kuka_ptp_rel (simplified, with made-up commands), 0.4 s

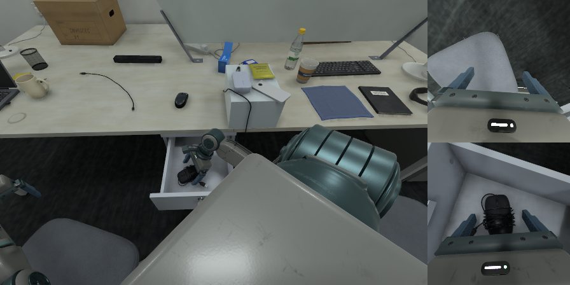R joints -7 26 113 49 -83 -57, 447 -273 634, 25 44 -86, 92 -38 7, 104. L joints 45 0 64 0 -109 0, 724 240 729, 0 0 -100, 0 -100 0, 110. Torso joints 619. Camera 106 -56 1324, 43 -46 -78, -73 -68 0

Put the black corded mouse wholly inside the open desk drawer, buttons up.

R: PTP_REL {A1 1.47, A2 12.33, A3 8.75, A4 10.03, A5 -1.01, A6 11.26}
L: PTP_REL {A1 0.03, A2 0.03, A3 -0.11, A4 0.04, A5 0.05, A6 -0.01}
